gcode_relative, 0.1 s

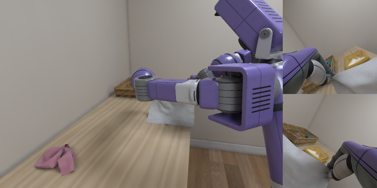R 610 -75 994, 46 -10 -88, 81 -37 46, 0, tips 14 37 126, 20 49 125, 4 49 126, -13 47 121. L 761 112 1001, 42 -32 -85, -71 46 -52, 0, tips 11 -46 123, 22 -47 124, 4 -52 128, -13 -47 122. Base. Camera -318 634 1333, 88 -36 -30, -38 -92 -3

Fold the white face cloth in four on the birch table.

T1 G91 G1 X5.4 Y-4.0 Z-5.7 A-0.4 B-0.8 C-0.2 S0.0
T2 G91 G1 X5.4 Y-4.8 Z-5.2 A-0.7 B-1.1 C-0.1 S0.0
